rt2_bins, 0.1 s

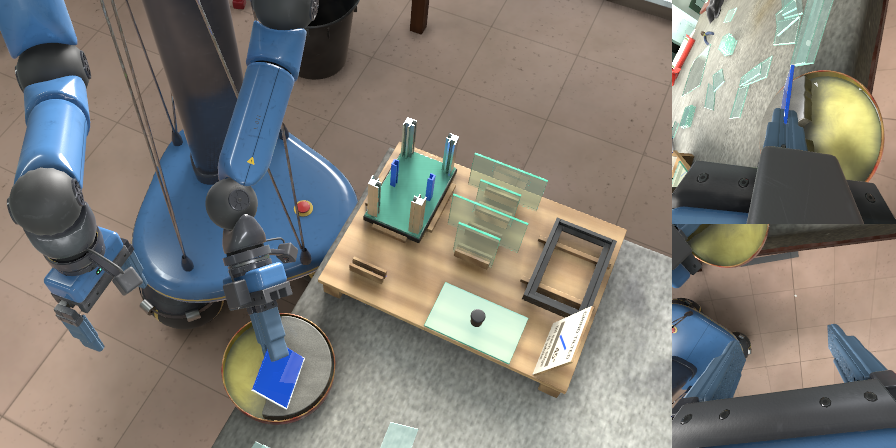R 571 -220 181, 15 4 -99, 74 -66 9, 94. L 649 -29 64, 86 0 -50, -41 -56 -72, 3. Base. Camera 1075 -43 1091, -50 14 -85, 31 95 -3

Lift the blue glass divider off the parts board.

0 127 131 129 136 121 135 105 124 132 136 124 130 118 254 128 128 128
